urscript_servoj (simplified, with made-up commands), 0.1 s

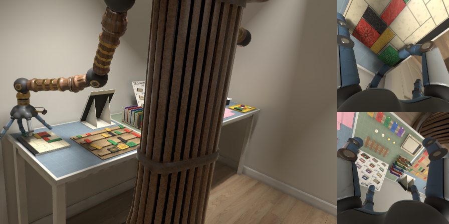R joints 78 77 -90 124 79 -97 -45, 534 -402 1246, 0 0 -100, 0 100 0, 195, tips 0 -110 179, 109 0 179, 0 109 179, -109 0 179. L joints -11 32 72 70 -30 -82 -39, 592 538 833, 0 0 -100, -97 -24 0, 44, tips 0 33 163, 139 0 163, 0 -31 163, -136 0 166. Torso joints 609. Base. Camera -936 681 1470, 77 -56 -29, -56 -82 11
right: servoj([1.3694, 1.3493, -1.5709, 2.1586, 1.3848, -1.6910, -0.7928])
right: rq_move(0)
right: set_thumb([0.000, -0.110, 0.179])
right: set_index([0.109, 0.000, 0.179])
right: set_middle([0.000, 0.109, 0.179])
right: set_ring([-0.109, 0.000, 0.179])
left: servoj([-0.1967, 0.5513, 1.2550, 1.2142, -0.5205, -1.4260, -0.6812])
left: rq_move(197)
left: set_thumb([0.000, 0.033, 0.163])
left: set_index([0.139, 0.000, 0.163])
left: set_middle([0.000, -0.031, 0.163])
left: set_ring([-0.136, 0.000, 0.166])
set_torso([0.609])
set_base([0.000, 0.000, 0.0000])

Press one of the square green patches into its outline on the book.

left: servoj([-0.1861, 0.5511, 1.2494, 1.1820, -0.5218, -1.3998, -0.6708])
left: rq_move(217)
left: set_thumb([0.000, 0.031, 0.162])
left: set_index([0.141, 0.000, 0.162])
left: set_middle([0.000, -0.028, 0.162])
left: set_ring([-0.140, 0.000, 0.162])
set_base([0.000, 0.000, -0.0002])
